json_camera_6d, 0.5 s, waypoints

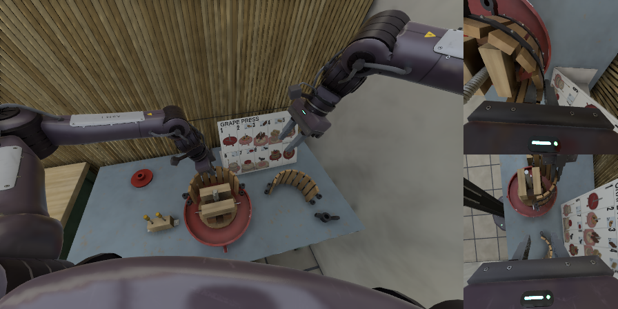R 168 -39 478, -37 64 68, -23 -77 60, 41. L -82 68 648, 26 55 79, -22 -77 60, 13. Base. Camera 735, 0 -62 -78
{"right": {"position": [0.168, -0.039, 0.478], "rotation": [-0.902, -0.068, -0.426, -0.227, -0.766, 0.601], "gripper": 0.041}, "left": {"position": [-0.082, 0.068, 0.648], "rotation": [-0.939, 0.333, 0.082, -0.219, -0.767, 0.603], "gripper": 0.013}, "base": [0.000, 0.000, 0.000]}

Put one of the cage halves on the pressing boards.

{"right": {"position": [0.168, -0.039, 0.478], "rotation": [-0.905, -0.065, -0.420, -0.226, -0.763, 0.606], "gripper": 0.041}, "left": {"position": [-0.082, 0.080, 0.664], "rotation": [-0.940, 0.333, 0.077, -0.222, -0.766, 0.603], "gripper": 0.001}, "base": [0.000, 0.000, 0.000]}
